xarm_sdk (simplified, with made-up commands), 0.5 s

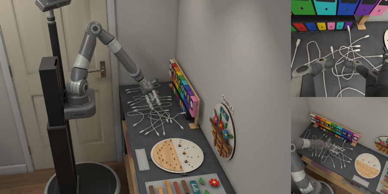R 608 53 951, 56 -23 -80, -22 -97 12, 22, tips 0 -24 158, 30 124 157, 0 21 160, -30 125 157. Base. Camera 215 -1890 2144, 13 85 -50, 99 -16 -1
arm.set_servo_cartesian([608.2, 53.1, 951.3, 171.4, -36.3, -7.6])
arm.set_gripper_position(121)
arm.move_thumb(0.0, -23.6, 158.2)
arm.move_index(30.3, 124.4, 157.0)
arm.move_middle(0.0, 21.3, 159.8)
arm.move_ring(-30.3, 124.5, 156.9)
base.move(0.0, 0.0, 0.0)

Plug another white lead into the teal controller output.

arm.set_servo_cartesian([638.3, 62.8, 905.9, 172.2, -36.5, 1.4])
arm.move_thumb(0.0, -23.5, 158.2)
arm.move_index(30.3, 124.1, 157.3)
arm.move_middle(0.0, 21.9, 160.6)
arm.move_ring(-30.3, 124.3, 157.0)
